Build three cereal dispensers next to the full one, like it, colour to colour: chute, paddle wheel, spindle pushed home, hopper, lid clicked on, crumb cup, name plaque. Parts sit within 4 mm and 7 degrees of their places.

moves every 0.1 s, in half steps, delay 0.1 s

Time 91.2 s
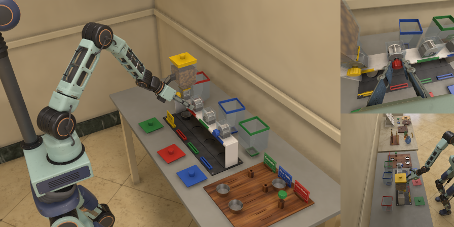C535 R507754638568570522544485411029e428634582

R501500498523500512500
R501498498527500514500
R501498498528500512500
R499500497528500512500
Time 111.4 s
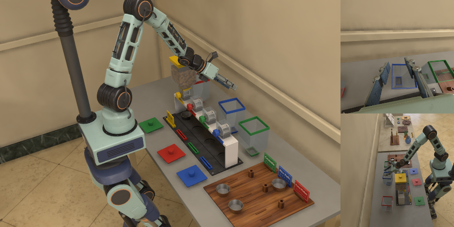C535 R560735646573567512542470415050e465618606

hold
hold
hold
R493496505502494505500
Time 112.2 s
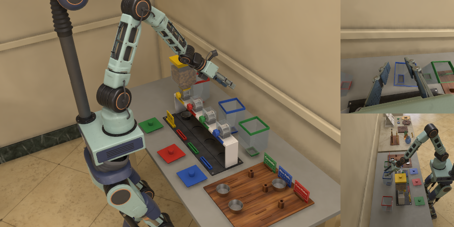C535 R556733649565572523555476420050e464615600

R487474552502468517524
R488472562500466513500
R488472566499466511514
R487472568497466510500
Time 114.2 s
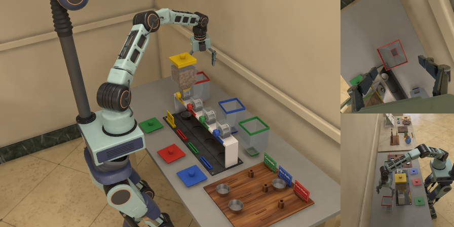C535 R526742708499600509597498526126e469652641

R483542520487488500500
R491522509494494499500
R498508504498498499500
hold
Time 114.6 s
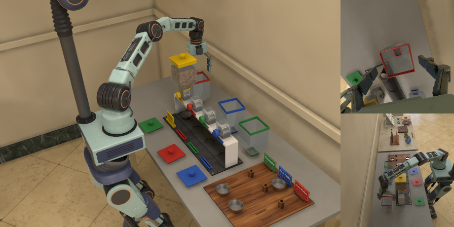C535 R522750712500600500594500533126e470660645

hold
hold
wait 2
R498500499
hold
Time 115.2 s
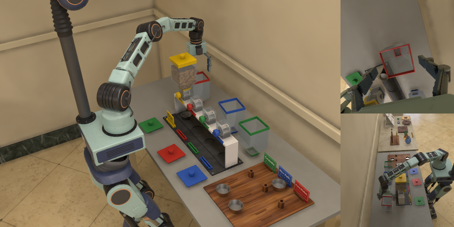C535 R522750712500600500594500533126e470659645

hold
hold
R502514501
R503528499
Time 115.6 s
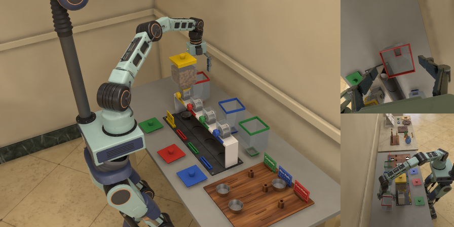C535 R522751712500600500594500533126e470660645

R503534499
R502534501
R502530501
R500526500501500498500
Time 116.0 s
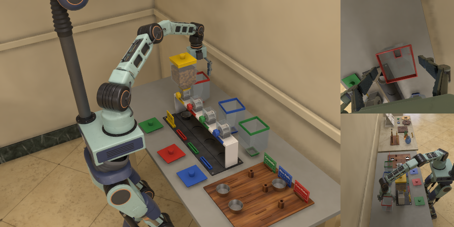C535 R523758712500600500594500533126e471663646

R500516500
hold
hold
R500500500500500500468
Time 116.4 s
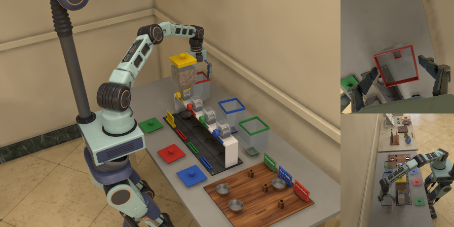C535 R523760712500600500594500533126e470664646

hold
hold
hold
hold
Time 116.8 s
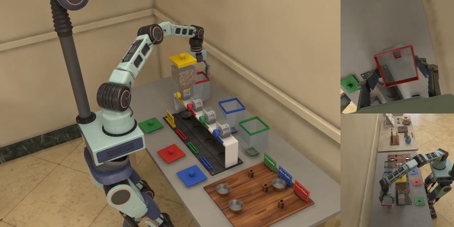C535 R523760712500600500594500533100e470664646

hold
hold
R500500500500500500493
R500500500500500500504
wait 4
R500474500
R501446498503500499500
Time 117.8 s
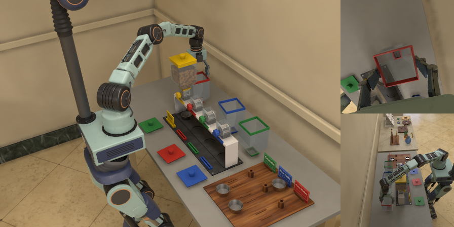C535 R523759712500600500594500533099e470663646

R502418496506500497500e481444481
R500400496509498496500e474434477
R500392496509498496500
R500390496512500495500
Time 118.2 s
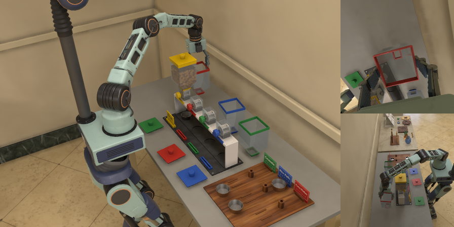C535 R523738711503600507594495534099e466649641

R502392492512498495500
R501392489510498494500
R506392485510498494500
R507392481512496495500
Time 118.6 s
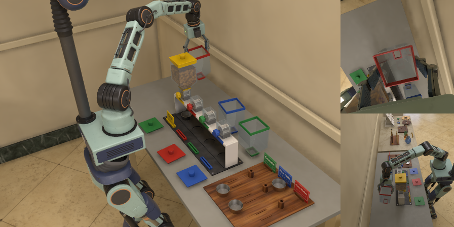C535 R524714709508598516593487534099e462635632

R512396477512496495500
R516398474513496493500e483454455
R516404461511496492500
R515412445508496493500
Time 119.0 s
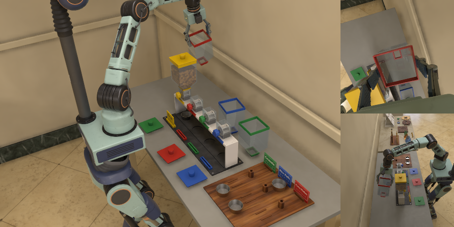C535 R526693703512596525591480536099e458625621

R520426427505496496500
R522444414502496496500
R527460408499496497500
R532472404496496498500
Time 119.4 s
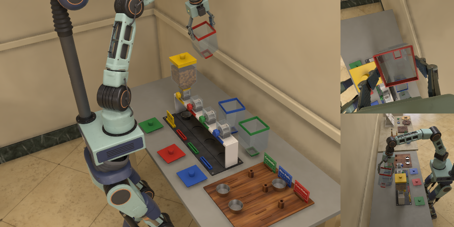C535 R531679685514595528589475538099e456616607

R540492401494496499500
R545512404491496500500
R542534414489496503500
R537554425488496505500e520508506
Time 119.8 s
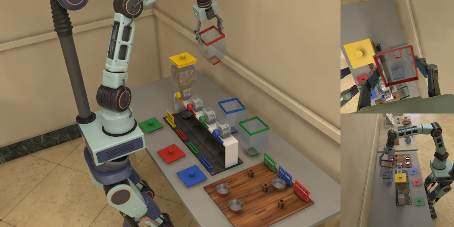C535 R541682664513597523588478543099e458613601

R523572433486498509500
R498576443486500509500
R457554448493500505500
R422528451
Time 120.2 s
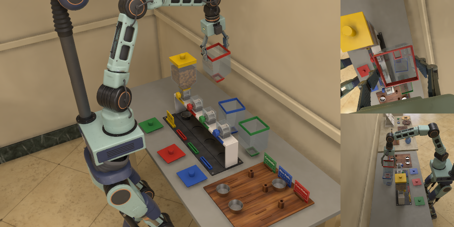C535 R540697651507599515588487545099e458613600

R402512449
R405512453
R419516460
R436520467
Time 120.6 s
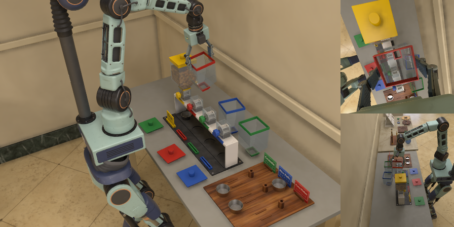C535 R520700641508598515588486545099e445606583

R464528482
R487534495
R499524502
hold
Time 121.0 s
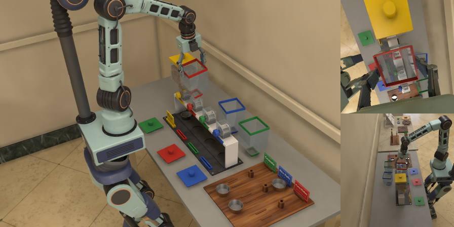C535 R516707639507599515588487545099e444606580

hold
hold
hold
R501506498498498499500
R502514496
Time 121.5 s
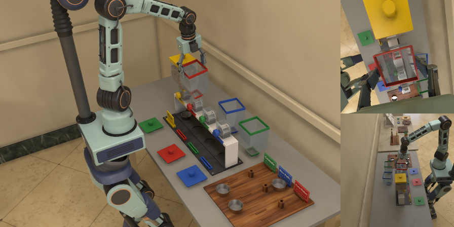C535 R516706639507599515588487545099e444606581

R501514498
R500510500
R498504495
R496502491
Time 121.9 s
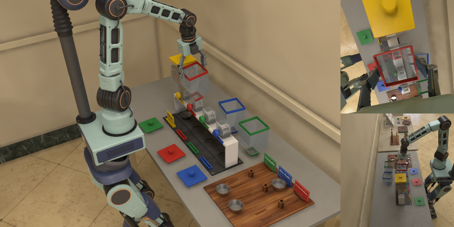C535 R516710638507599514588487546099e444606582

hold
R501500498
R503502506495500502500
R507504513489500503500
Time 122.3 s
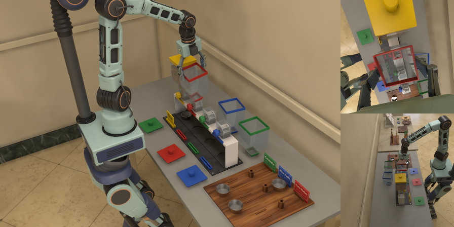C535 R516710637507599514588487546099e445606582

R508504515488500505500
R506502514491500504500
R505502512492500503500
R507502513492500503500
